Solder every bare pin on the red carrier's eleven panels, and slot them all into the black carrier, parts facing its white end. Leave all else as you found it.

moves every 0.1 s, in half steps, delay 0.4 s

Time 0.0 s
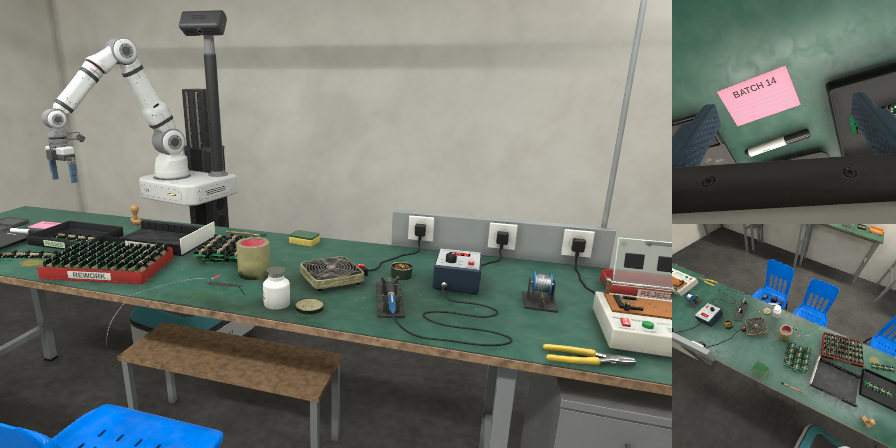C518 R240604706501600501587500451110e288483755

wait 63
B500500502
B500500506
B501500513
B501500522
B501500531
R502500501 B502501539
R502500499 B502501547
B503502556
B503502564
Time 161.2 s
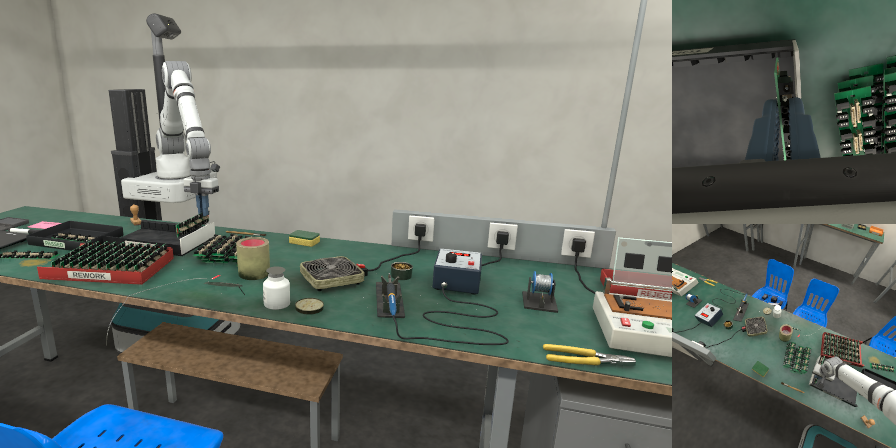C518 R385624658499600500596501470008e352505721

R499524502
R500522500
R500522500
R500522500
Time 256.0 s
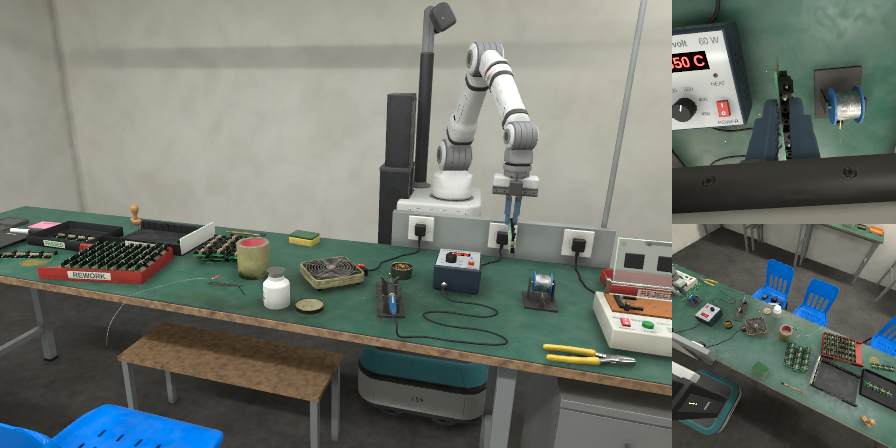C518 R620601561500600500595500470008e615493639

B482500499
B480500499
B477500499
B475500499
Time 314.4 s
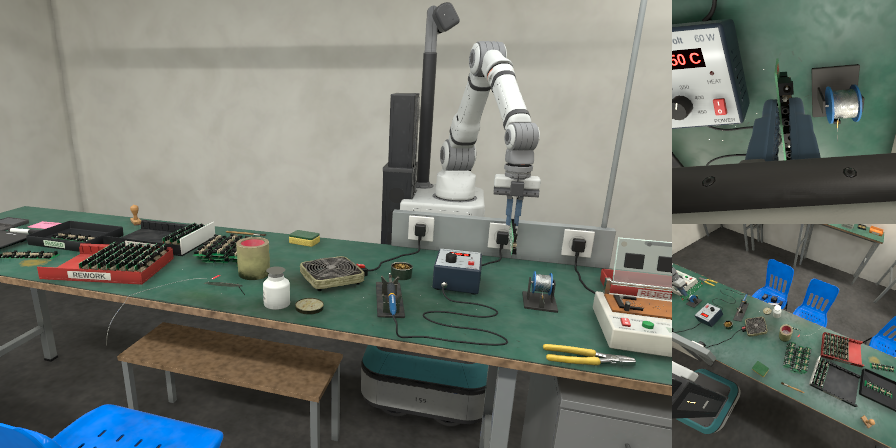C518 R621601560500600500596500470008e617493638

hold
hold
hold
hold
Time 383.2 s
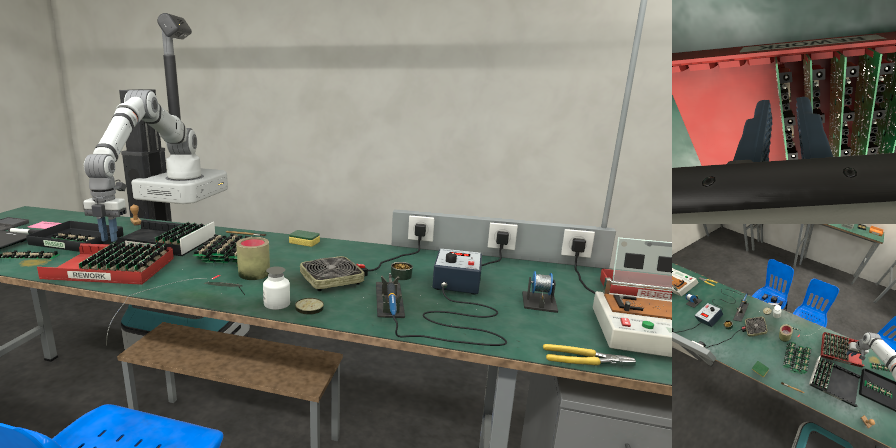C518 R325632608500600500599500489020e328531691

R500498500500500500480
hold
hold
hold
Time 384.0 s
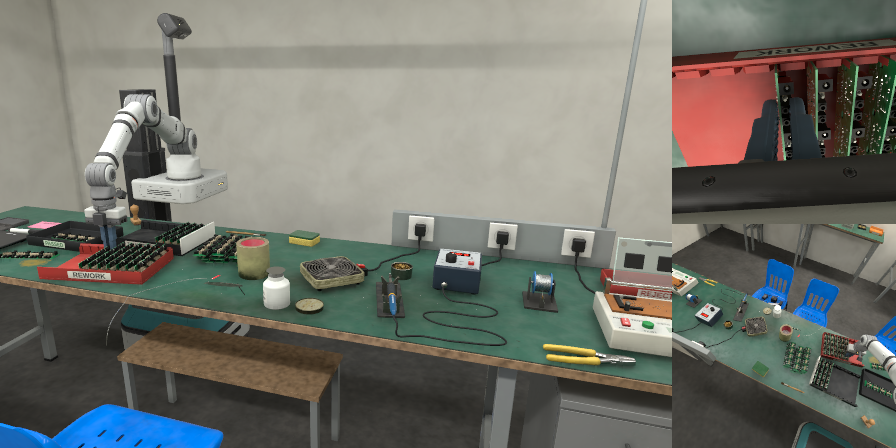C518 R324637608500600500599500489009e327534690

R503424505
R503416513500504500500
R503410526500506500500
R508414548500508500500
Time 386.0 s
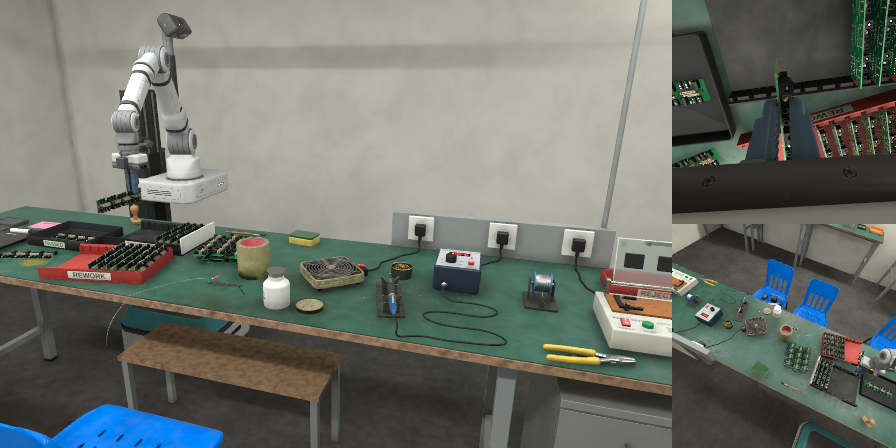C518 R331601648500600500594501465008e331492725

hold
hold
hold
B502500500
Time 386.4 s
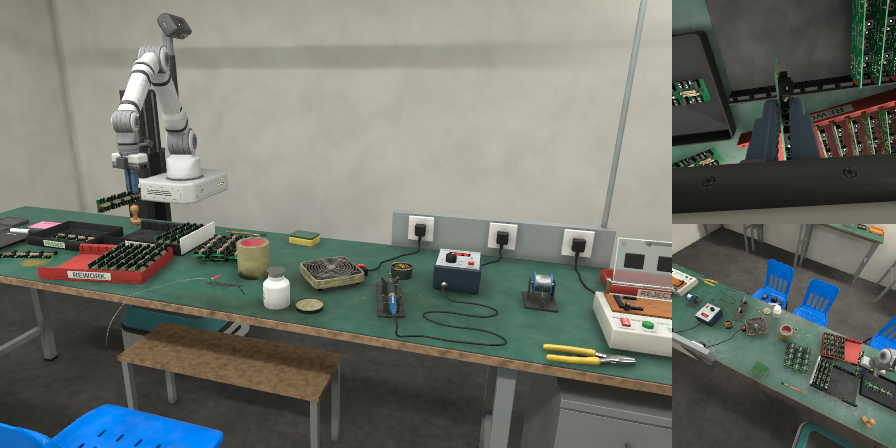C518 R331601648500600500594500465008e331492725

B505500500
B507500500
B509500500
B512500501
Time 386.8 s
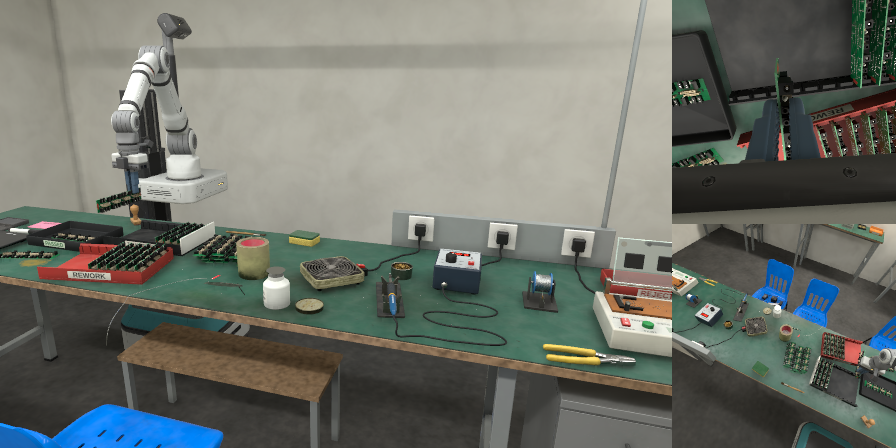C518 R331601648500600500594500465008e331492725

B515500501
B518500501
B520500501
B522500501
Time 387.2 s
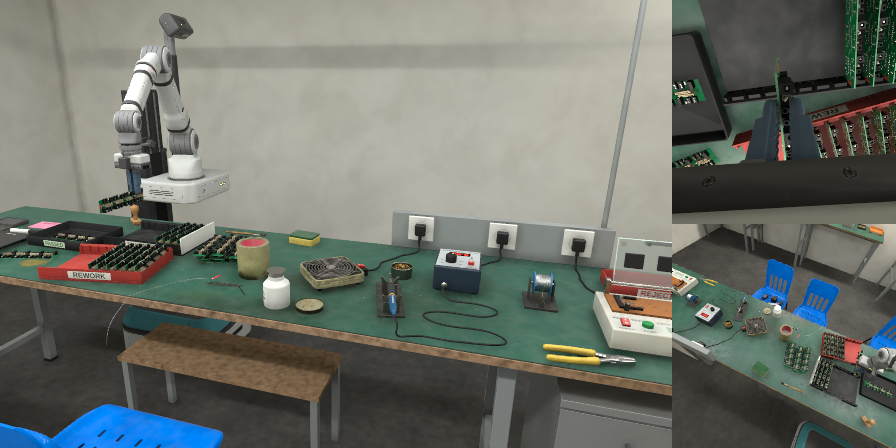C518 R333601647500600500594500465008e334492724

B525500502
B528500502
B530500502
B532500503
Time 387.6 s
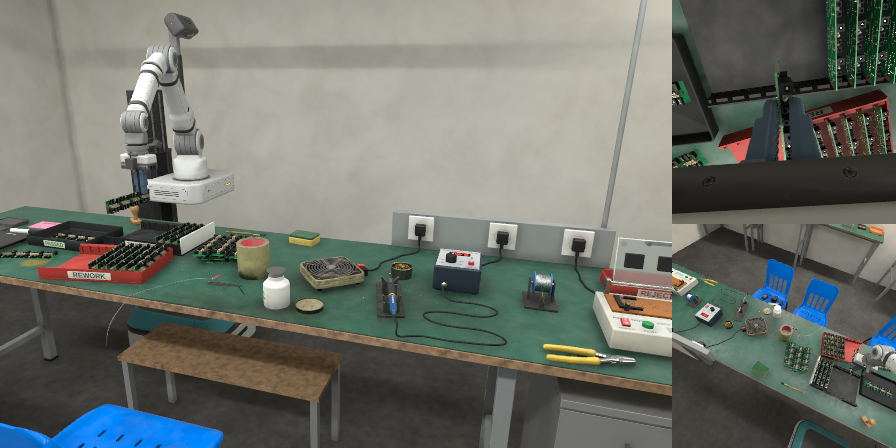C518 R340601644500600500594500465008e341492722

B534500503
B537500504
B539501504
B540501504
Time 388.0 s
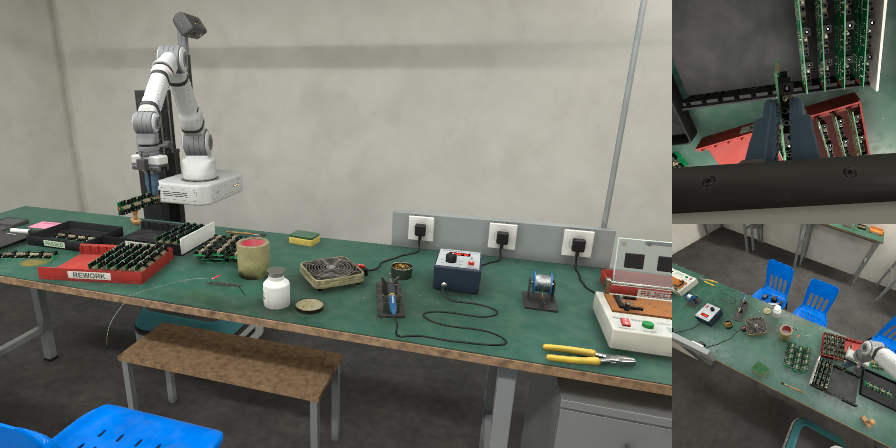C518 R351601640500600500594500465008e352492718

B542501503
B545501503
B547501503
R502500499 B548500502
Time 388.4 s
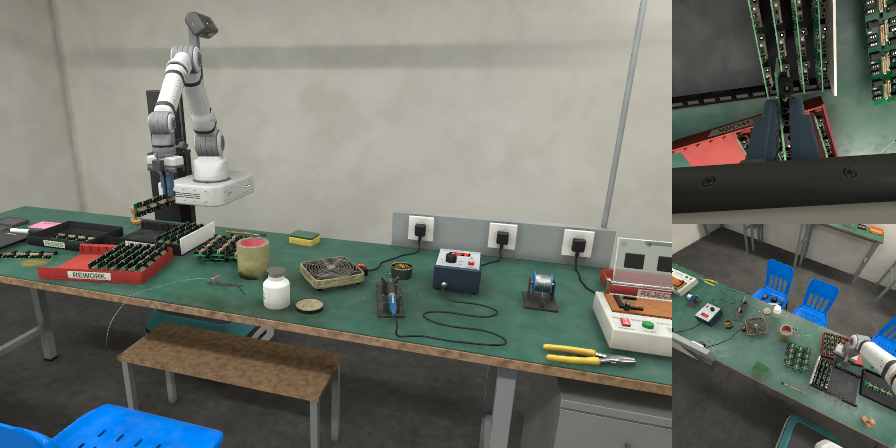C518 R366601636500600500594500465008e367492713

B549500502
B551500502
B553501503
B554500503
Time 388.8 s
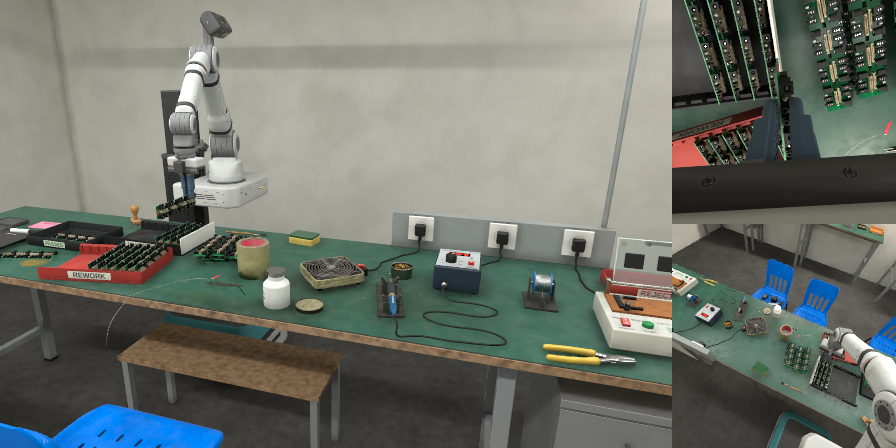C518 R385601630500600500594500466008e385492708

B555500502
B556500501
B557500502
B558501503
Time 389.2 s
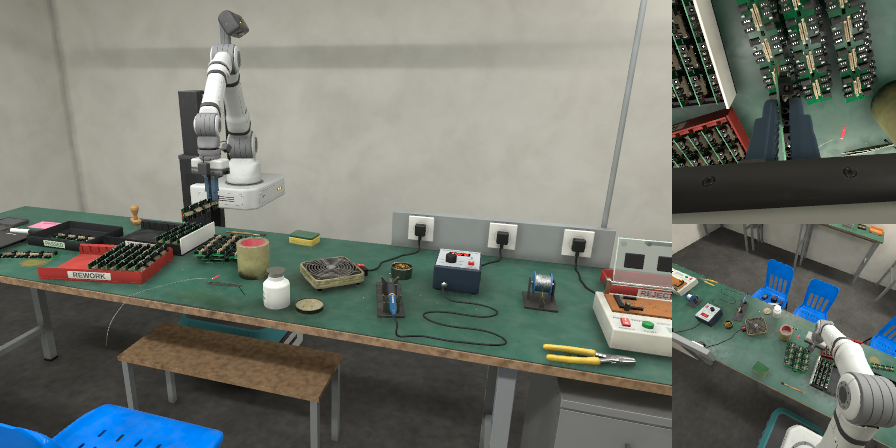C518 R407601623500600500594500466008e406492701

B559501503
B559501502
B560500501
B560500501
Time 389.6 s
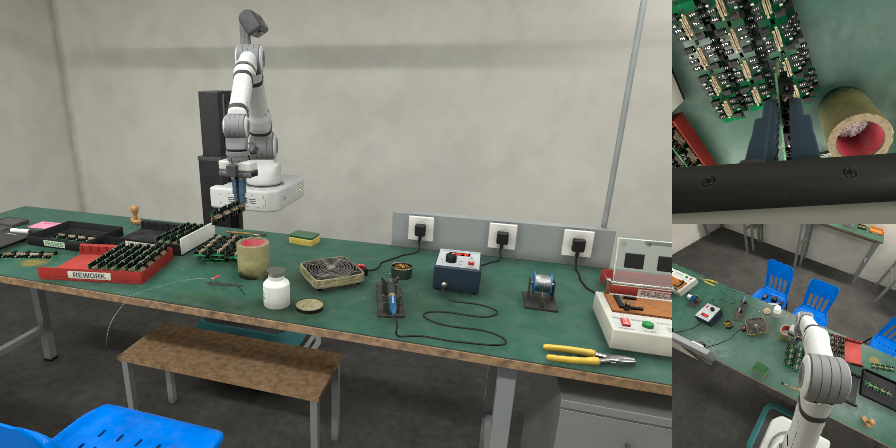C518 R430601616500600500594500467008e429492693

B560500501
B561501502
B561501502
B561500501
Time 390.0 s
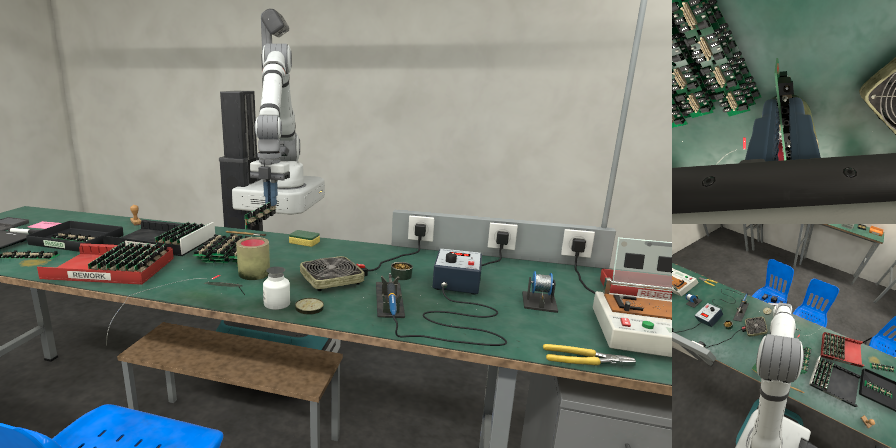C518 R455601608500600500595500468008e454492686

B561500501
B560500501
B560500502
B560500502
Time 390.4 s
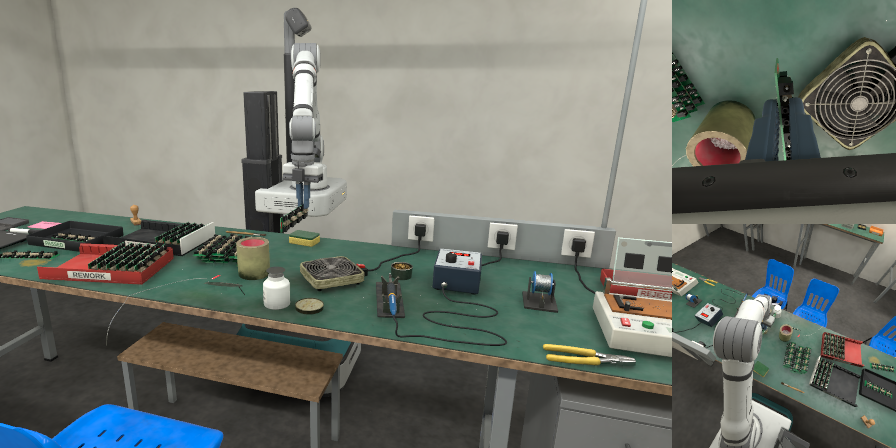C518 R481601600499600500595501468008e479492678

B559500502
B558501503
B557501503
B556501501
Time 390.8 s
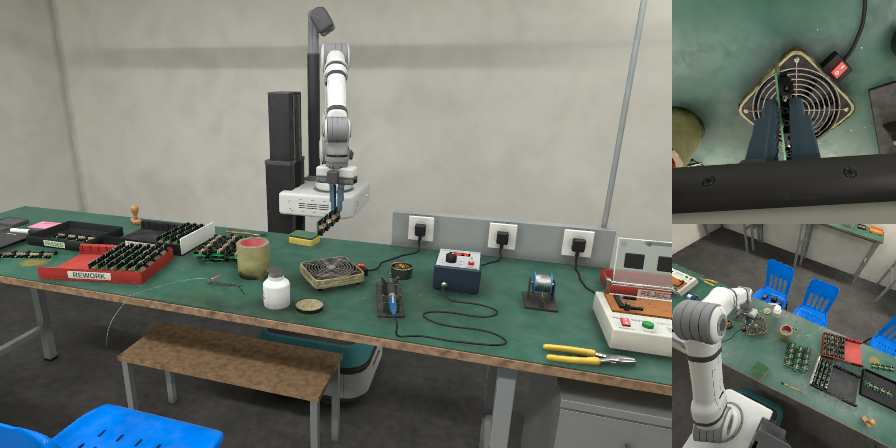C518 R506601593500600500595500468008e504492671

B555500500
B554500500
B552500500
B551501501
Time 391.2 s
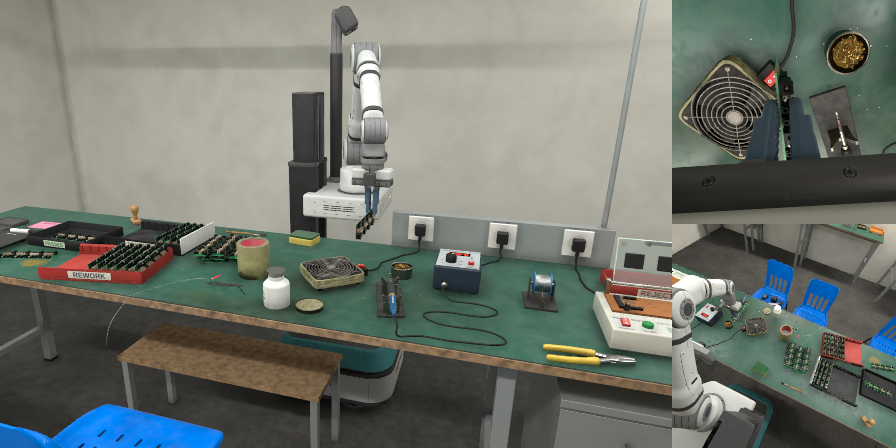C518 R531601586500600500595501469008e528492664

B550501501
B548500500
B546500500
B545500500
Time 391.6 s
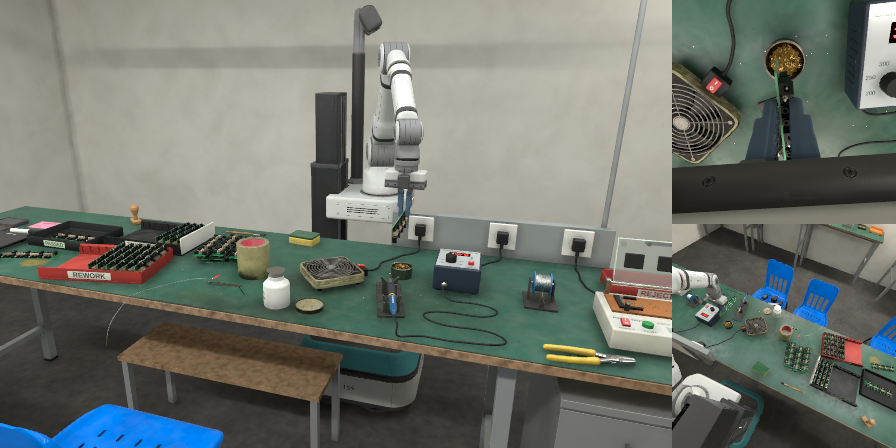C518 R554601579500600500595501469008e550492657

B543500501
B541500501
B539500502
B537501502
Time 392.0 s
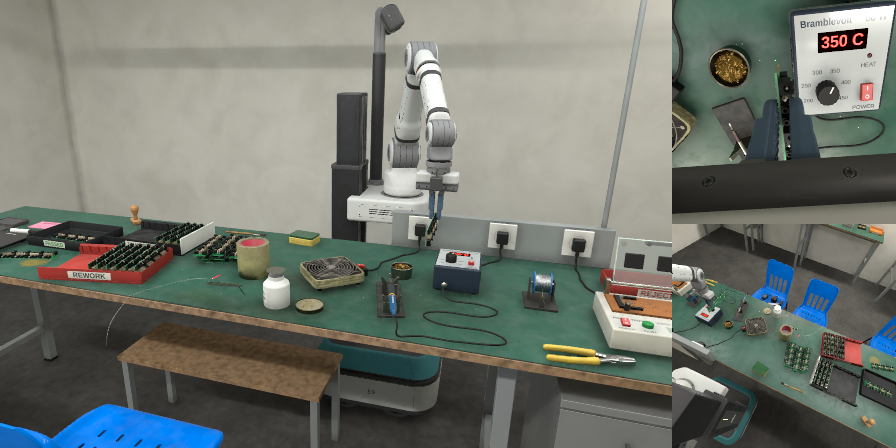C518 R574601574500600500595501470008e571492651

B535501502
B532501500
B530501499
B528501499
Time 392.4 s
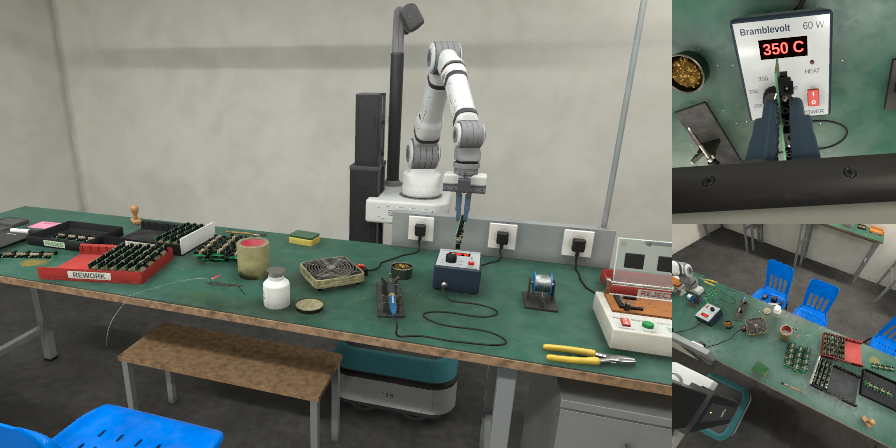C518 R591601569500600500595500470008e588492647

B525501499
B523501499
B520501500
B518501500
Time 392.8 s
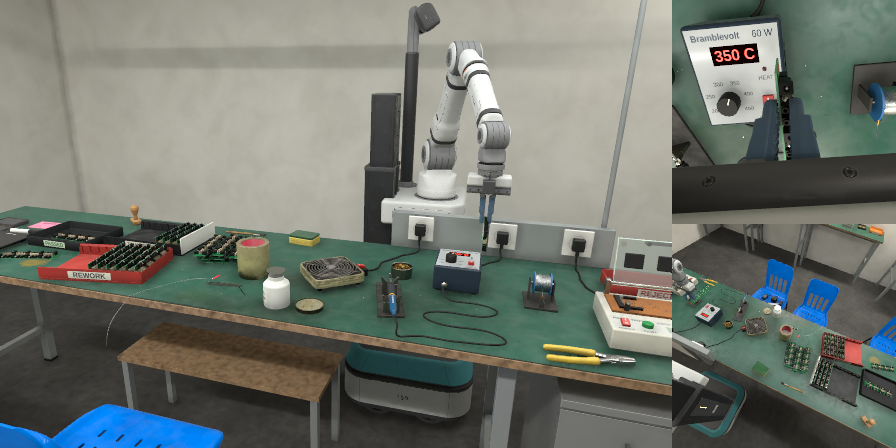C518 R606601565500600500596500470008e602492643

B515501500
B513501500
B510501500
B507501500
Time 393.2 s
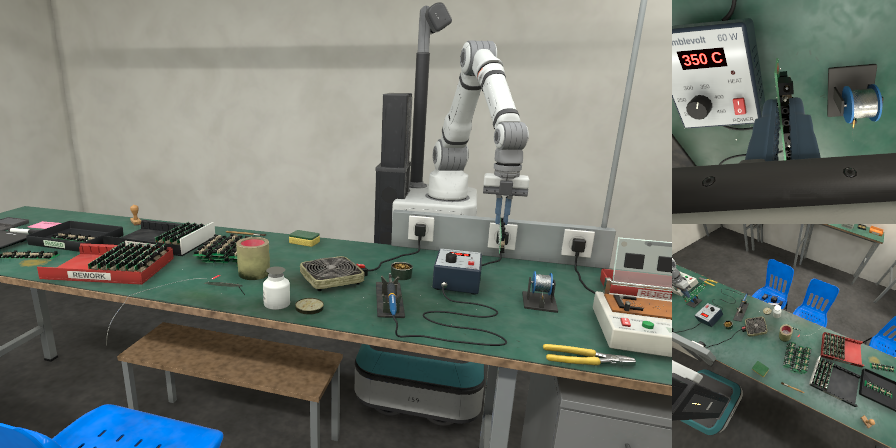C518 R615601562499600500596501470008e611492640

B505501500
hold
hold
hold
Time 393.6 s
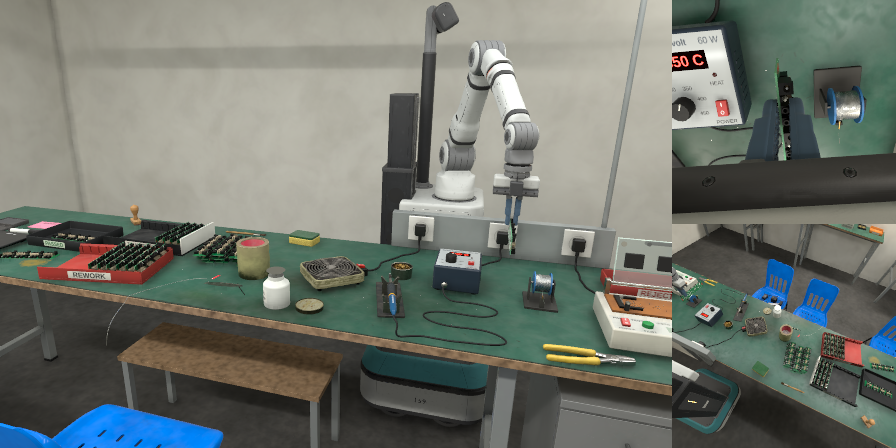C518 R621601561499600500596501470008e617492639

hold
hold
B500500500
hold
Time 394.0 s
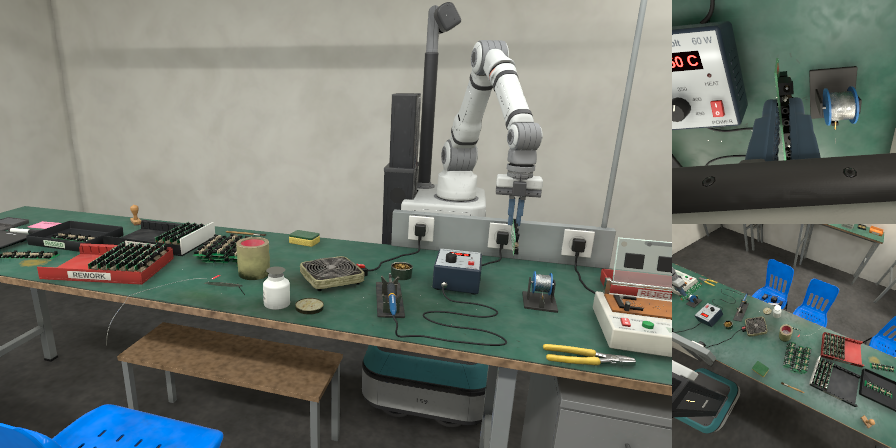C518 R622601560500600500596501470008e618492638

hold
hold
hold
hold
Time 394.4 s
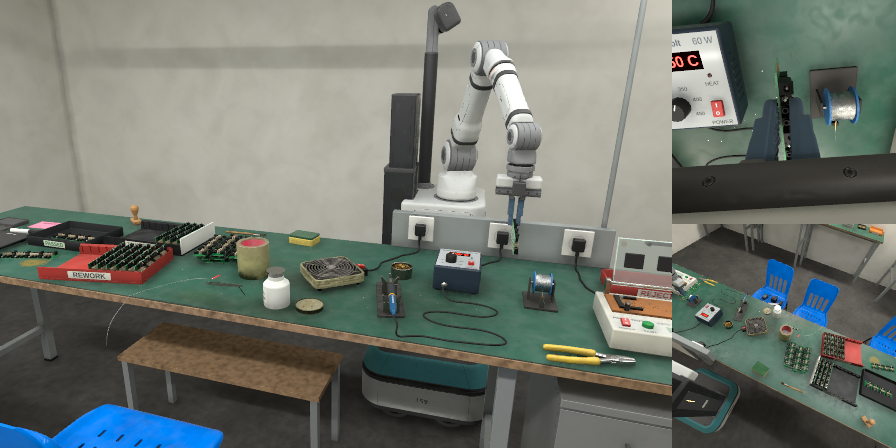C518 R622601560500600500596500470008e618492638

hold
hold
hold
hold
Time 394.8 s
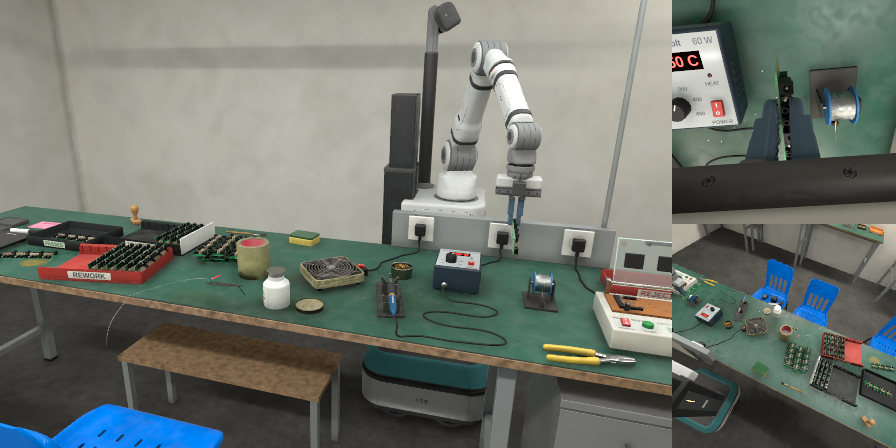C518 R622601560500600500596500470008e618492638

hold
hold
hold
hold
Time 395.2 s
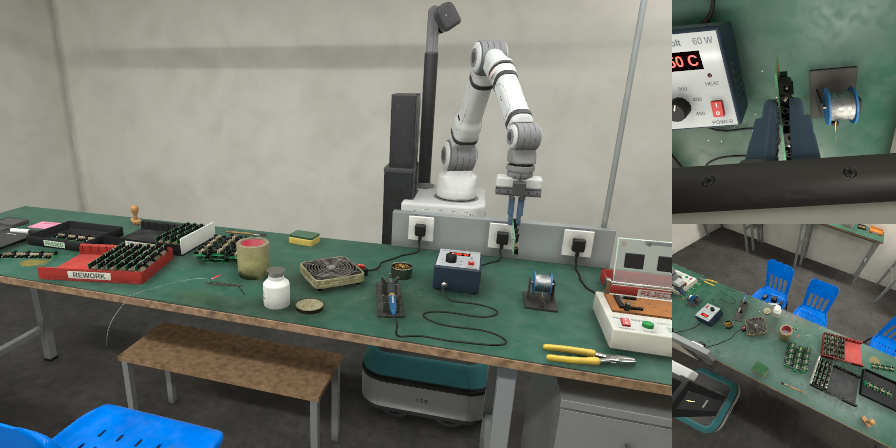C518 R622601560500600500596500470008e618492638

hold
hold
R503524497
R506552493
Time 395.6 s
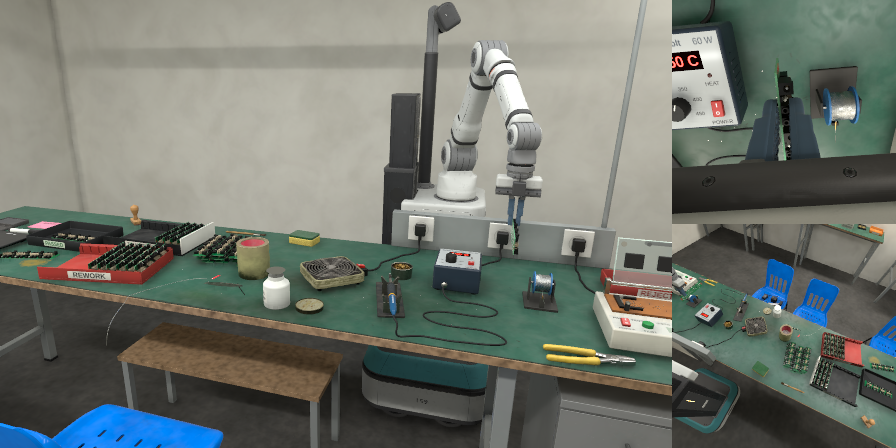C518 R622601560500600500596500470008e618492638

R508578492
R508586492
R507576491
R506556493
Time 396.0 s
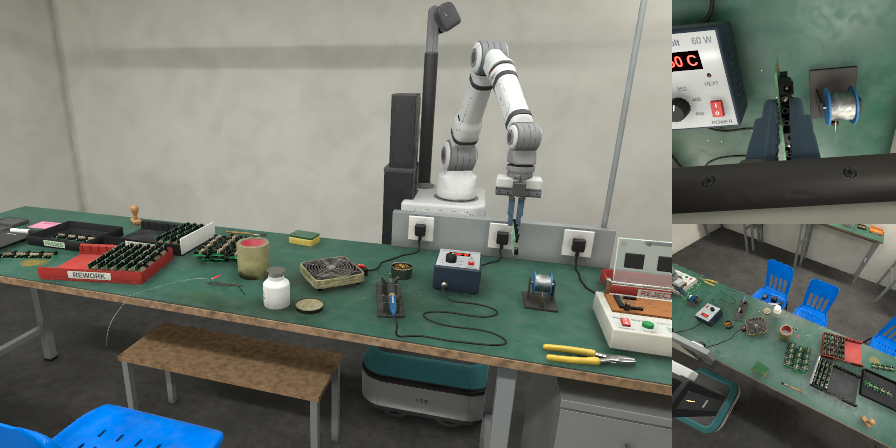C518 R622603560500600500596500470008e618493637

R503530497
hold
hold
hold
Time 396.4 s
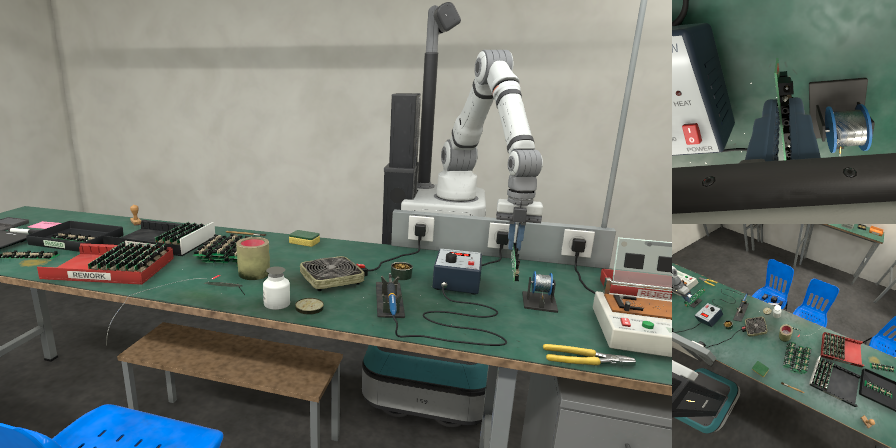C518 R624620558499600500596501470008e619500628

hold
hold
hold
hold
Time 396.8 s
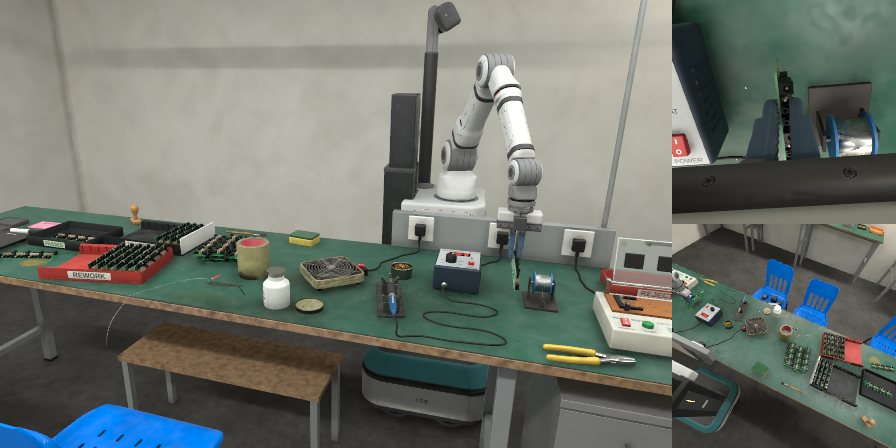C518 R624624558500600500596500470008e620502626

hold
hold
hold
hold
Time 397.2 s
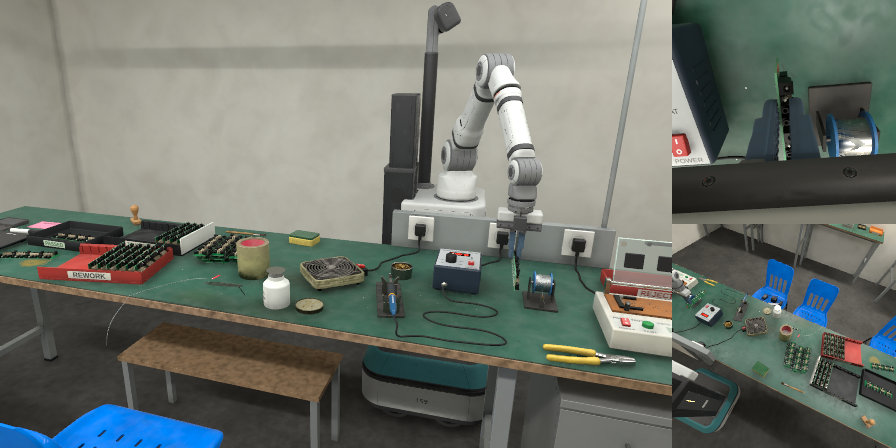C518 R624624558500600500596500470008e620502626

hold
hold
hold
hold
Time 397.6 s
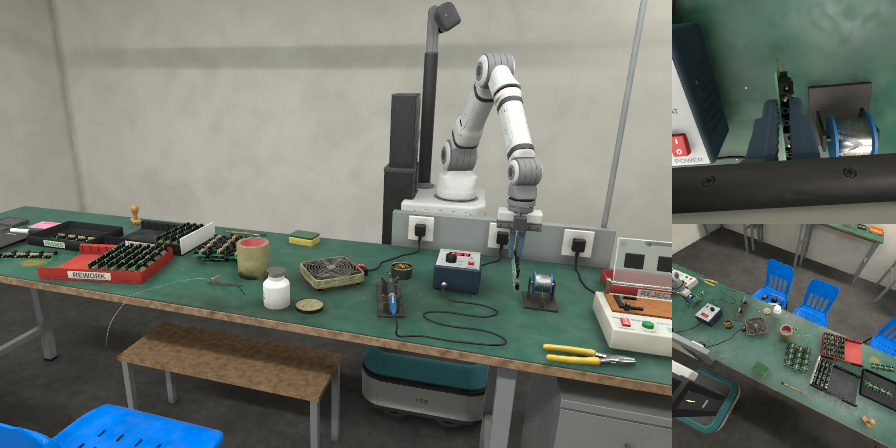C518 R624624558500600500596500470008e620502626

hold
hold
hold
hold
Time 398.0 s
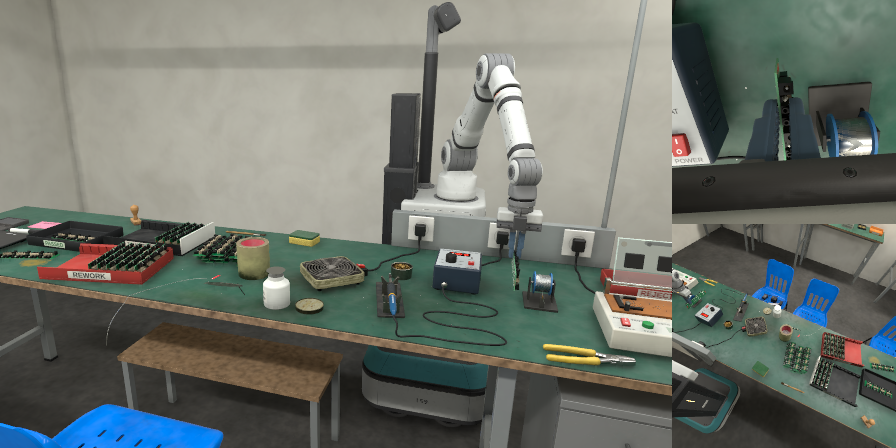C518 R624624558500600500596500470008e620502626

hold
hold
hold
R504506501505500514500
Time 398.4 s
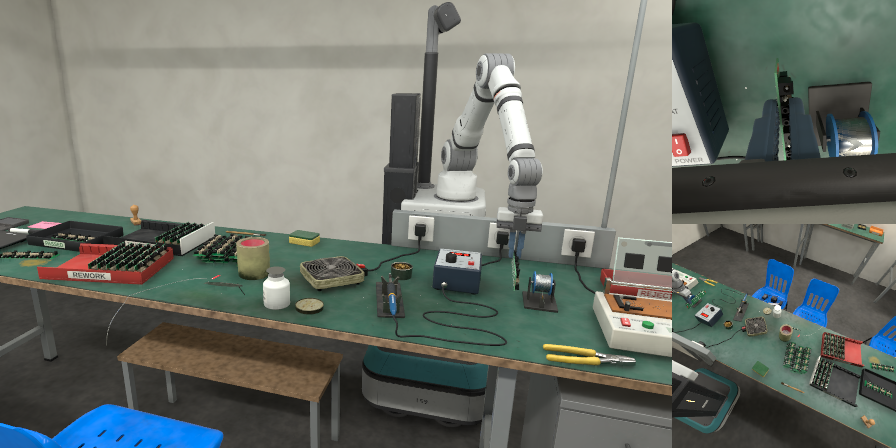C518 R624624558500600500596500470008e620502626

R506512500509500527500
R507516496511500534500
R505514497511500536500
R507514498510500538500
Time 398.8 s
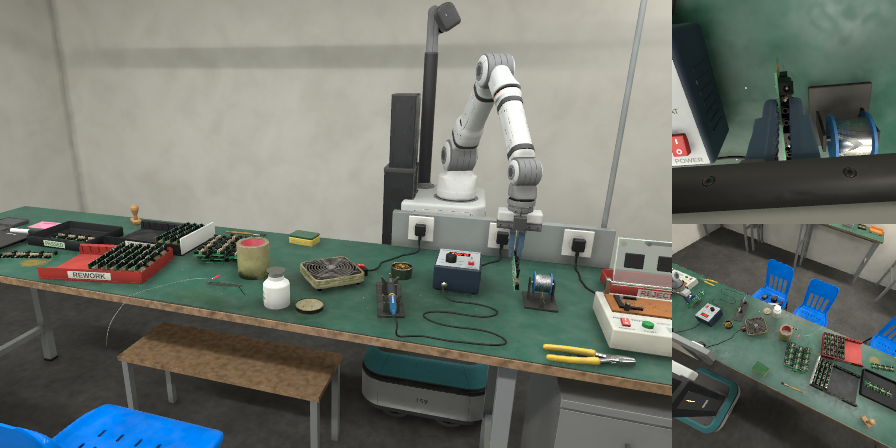C518 R624624558500600500596500470008e620502626

R509514498510500538500
R507514498513500537500
R507514498513500537500
R511522497511500536500
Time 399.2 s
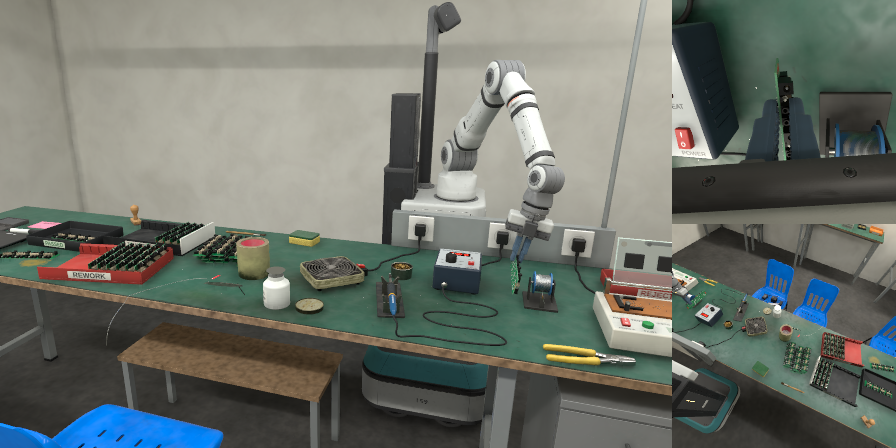C518 R625626558477597508593524471008e627507621

R516534496511500536500
R513538497509500527500
R511536497505500518500
R507528498502500509500
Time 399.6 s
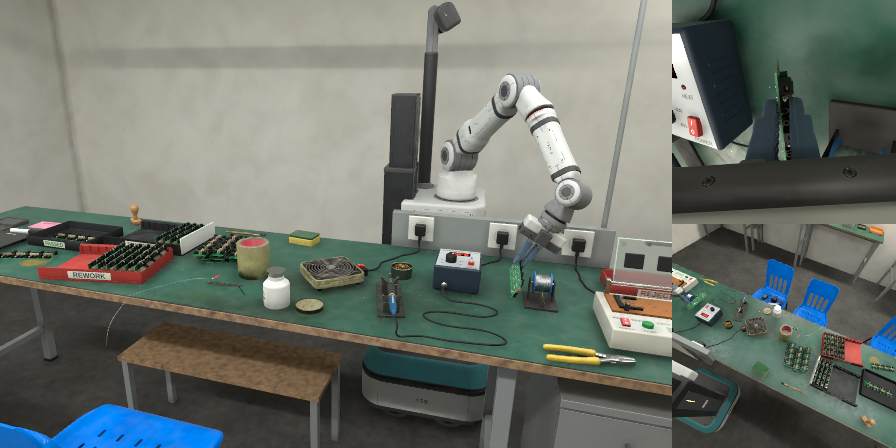C518 R627629557451586515582551475008e637517615

R504522499
R500512500
R500504500500500500516
hold
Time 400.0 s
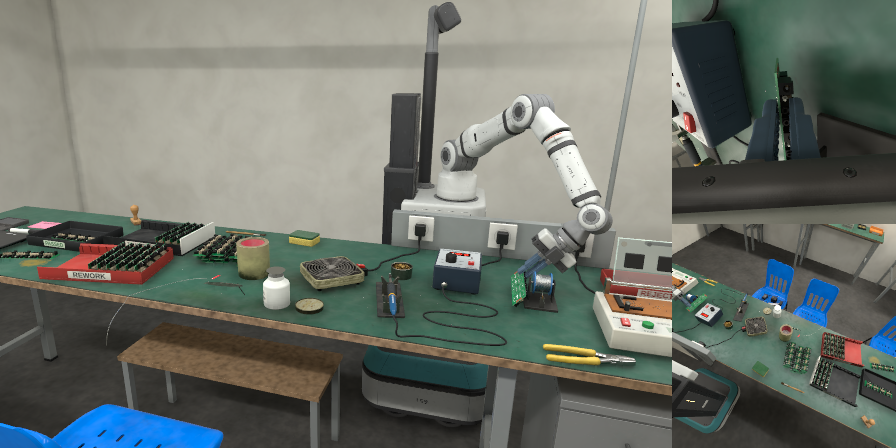C518 R630637556435573520570568478008e645531609

hold
hold
hold
hold
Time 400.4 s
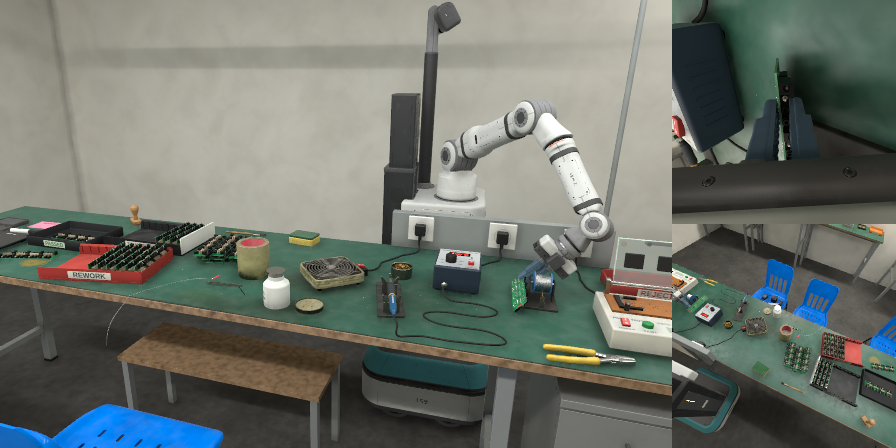C518 R630640556434572521569569478008e646534608

R502496499
R516480494499500498500
R529460491499500496500
R522444494495500486500
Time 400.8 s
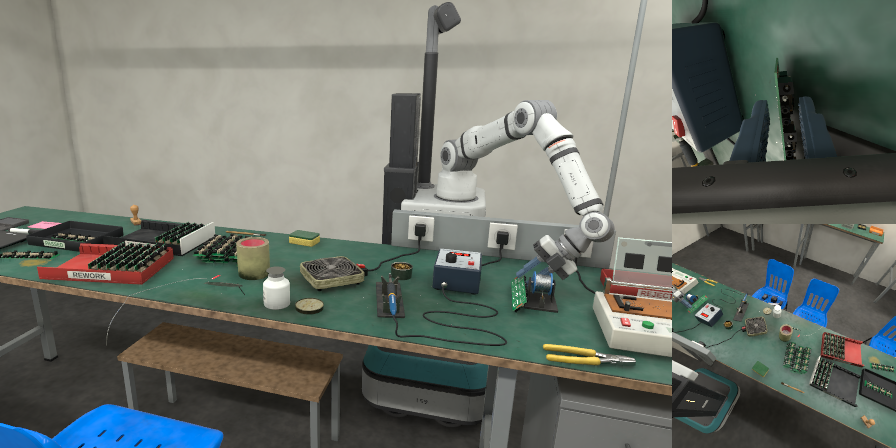C518 R630640556434572521569570478024e646534608

R507436498490500475500
R489432501489500466500
R477434500489498464500
R452446493488496468500
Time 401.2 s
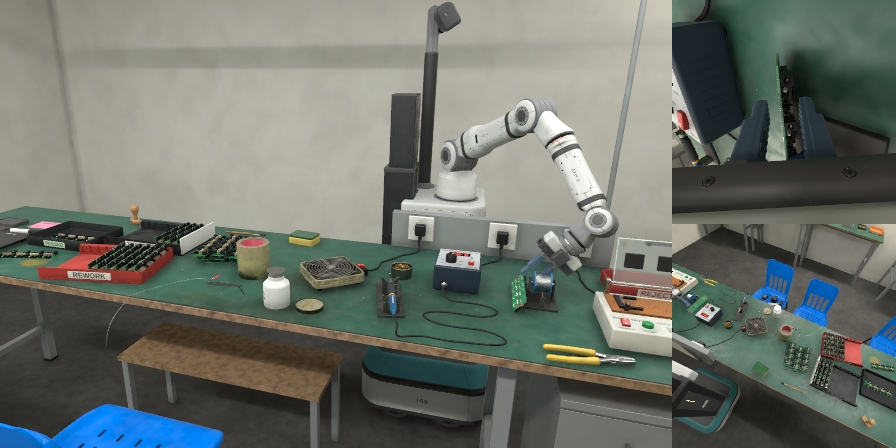C518 R633636555435573520570568478024e647532609

R427462488487494472512
R405480482490492476500
R396494478490490483500
R392500477489490487500
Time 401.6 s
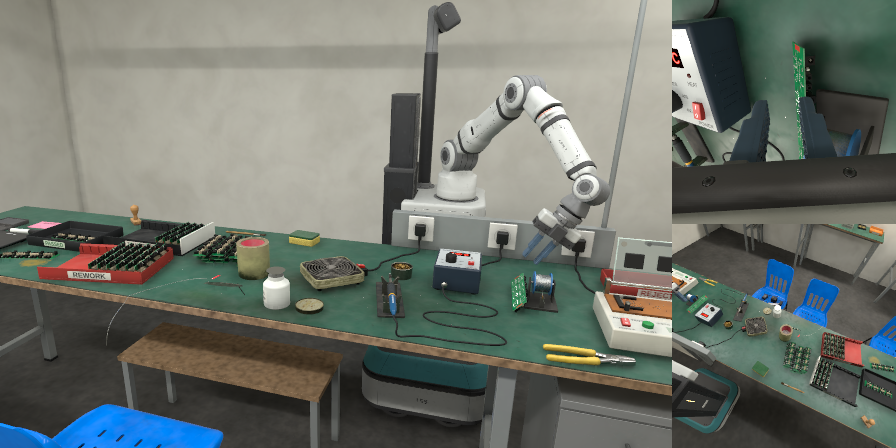C518 R632622555453587514583549474024e638515617

R392500478489492489500
R392500478491492489500
R394500477491490489500
R394500477489490489500
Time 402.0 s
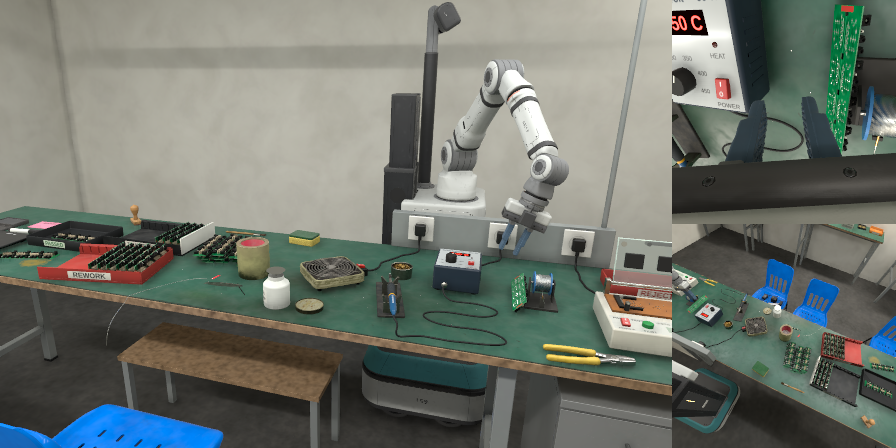C518 R614617551469595505592532476033e623506622

R392502478489490489500
R392504477491490487500
R394508477491490487500
R396516478491492489500
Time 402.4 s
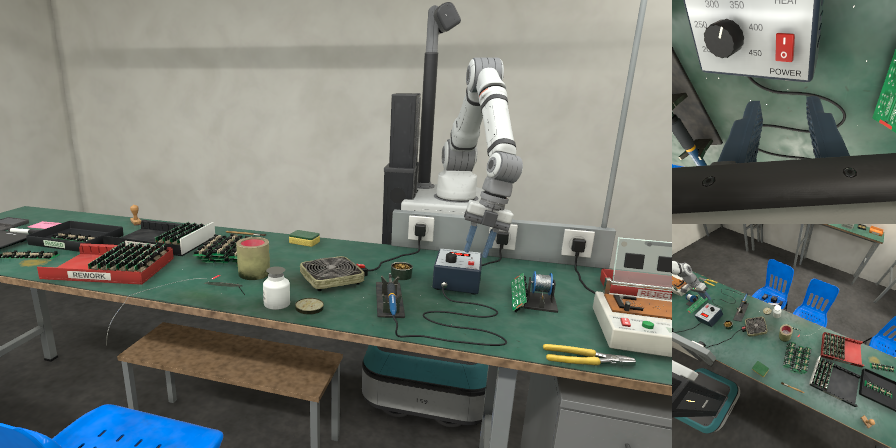C518 R591617546478597496596521481036e610505623

R396524479490492491500
R398534480492492492500
R403542482492494492500
R419540484493494494500
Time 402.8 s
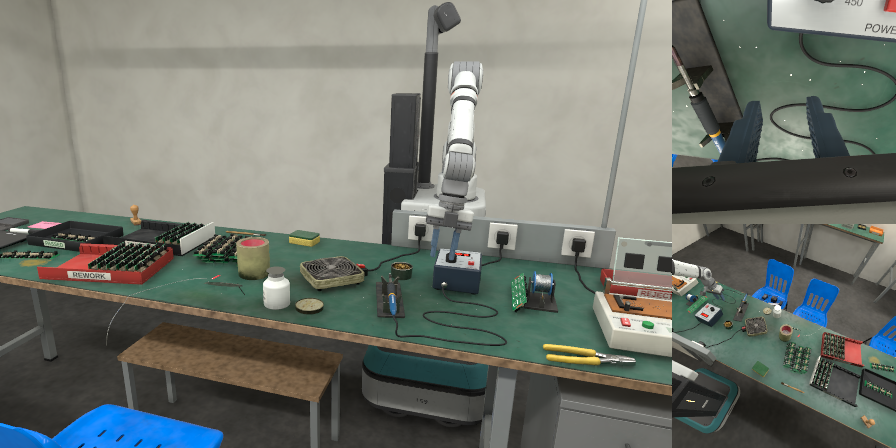C518 R568618541488599488599510487036e595508622

R439530487495496495500
R469516493
R490504497
R500498500
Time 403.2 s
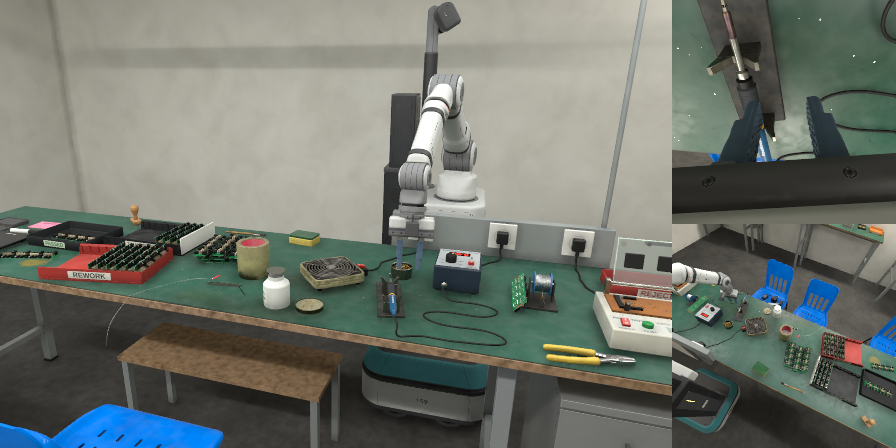C518 R547625536496598481600502492036e581518619

hold
hold
hold
hold
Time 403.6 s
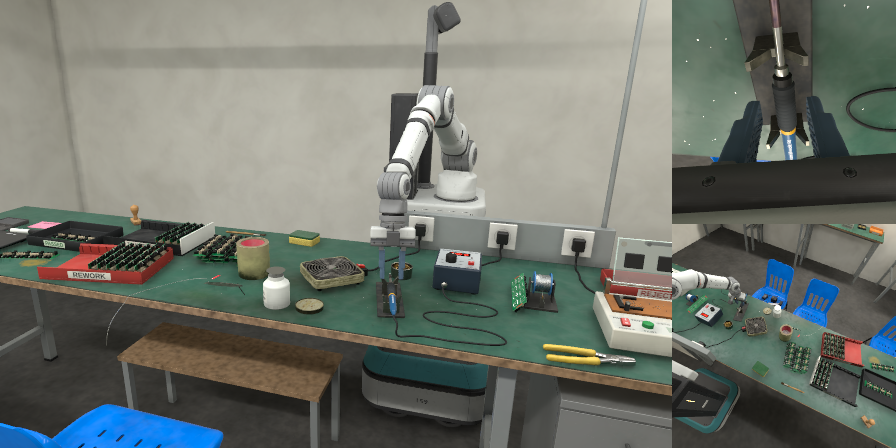C518 R539630534499598480600499493036e575524617

hold
hold
hold
hold
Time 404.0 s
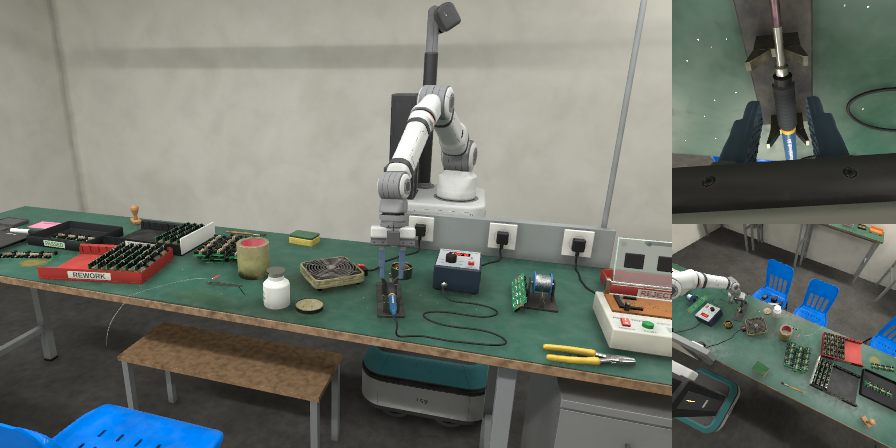C518 R539629534499598479600499493036e575524617

hold
hold
hold
hold
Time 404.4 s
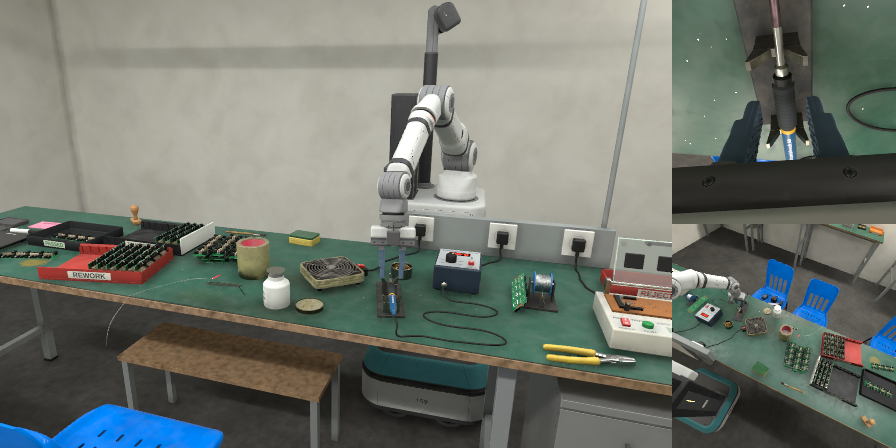C518 R539629534499598479600499493036e575524617

hold
hold
hold
hold
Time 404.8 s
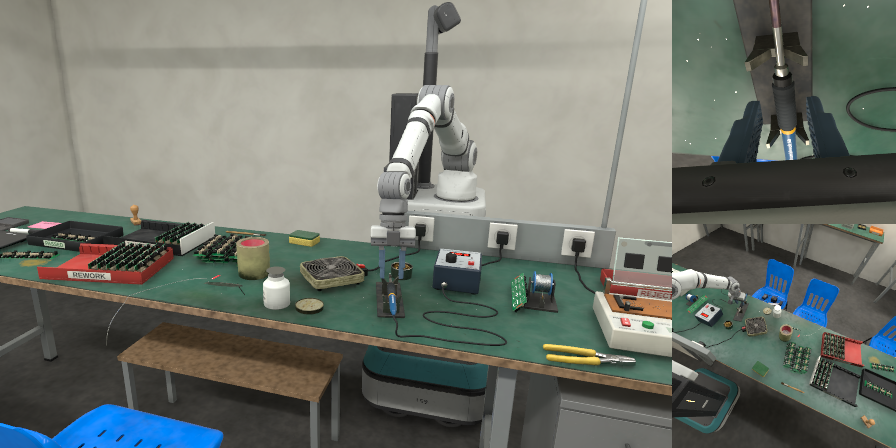C518 R539629534499598479600499493036e575524617

hold
hold
hold
hold
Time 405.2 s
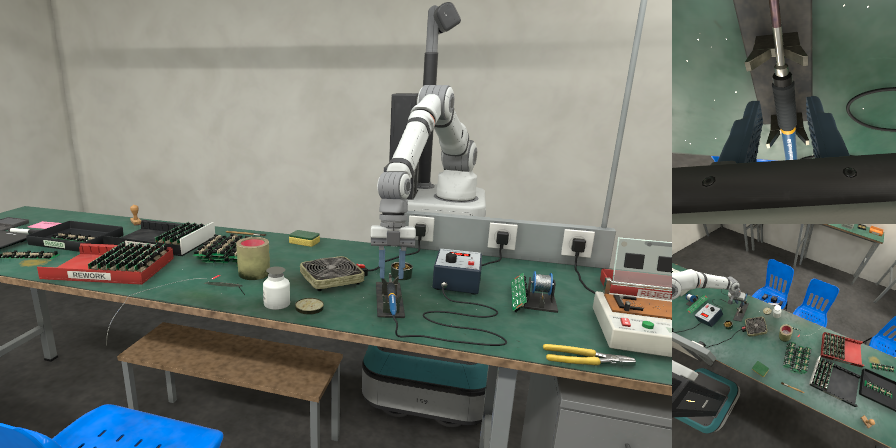C518 R539629534499598479600499493036e575524617

hold
hold
hold
hold
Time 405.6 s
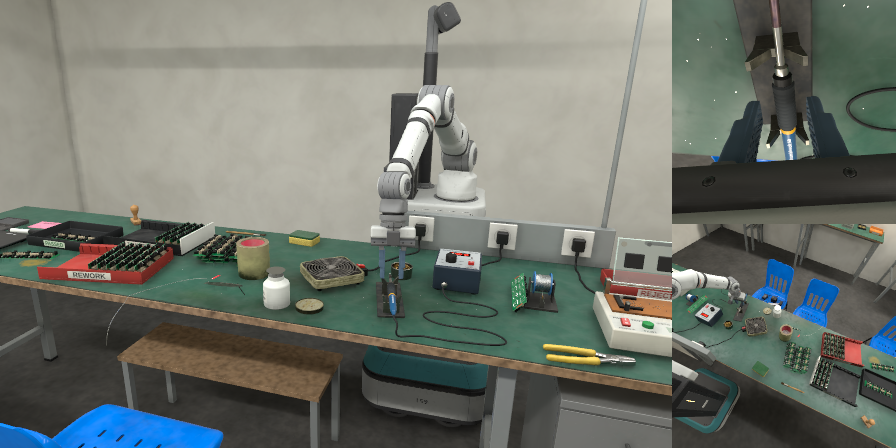C518 R539629534499598479600499493036e575524617

hold
hold
R501518496
R500538492499498502500
